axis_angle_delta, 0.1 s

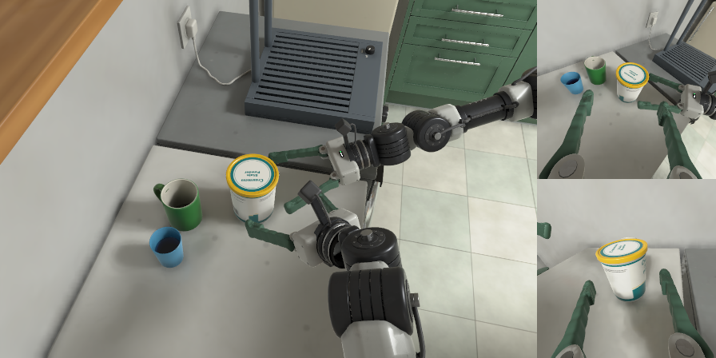R 709 -343 79, 87 42 -24, 44 -90 0, 124. L 677 -200 183, 57 -59 -57, -72 -69 0, 124. Camera 613 241 865, 13 -59 -80, -98 -21 0

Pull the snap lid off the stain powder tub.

right position: 2.2 1.0 -1.1; rotation: -0.53 0.60 -0.61 0.1
left position: 0.0 0.0 0.0
